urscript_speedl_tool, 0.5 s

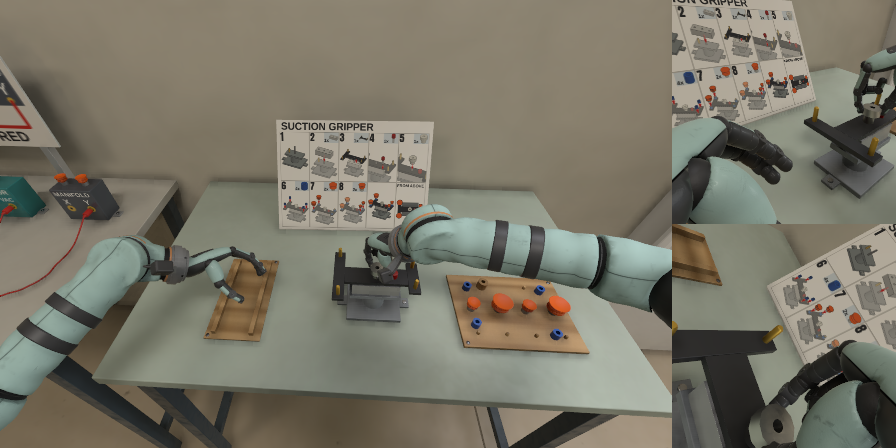R 83 501 406, 0 100 0, -48 0 88, 11, tips 6 23 104, 16 55 105, 5 37 55. L -162 475 350, 70 65 -30, -39 0 -92, 55, tips 12 -6 105, 18 -73 106, 3 -73 106. Base. Camera 626, 0 68 73, 100 0 0

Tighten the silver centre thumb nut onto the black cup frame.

speedl(in_tool([0.004, 0.000, 0.000, 0.00, 0.00, 0.24]), a=5) # right
rq_move(255) # right
set_thumb([0.004, 0.000, 0.000]) # right
set_index([0.000, 0.000, 0.000]) # right
set_middle([0.000, 0.002, -0.001]) # right
speedl(in_tool([0.000, 0.000, 0.000, 0.00, 0.00, 0.00]), a=5) # left
rq_move(81) # left
set_thumb([0.000, 0.000, 0.000]) # left
set_index([0.000, 0.000, 0.000]) # left
set_middle([0.000, 0.000, 0.000]) # left
set_base([0.000, 0.000, 0.000])
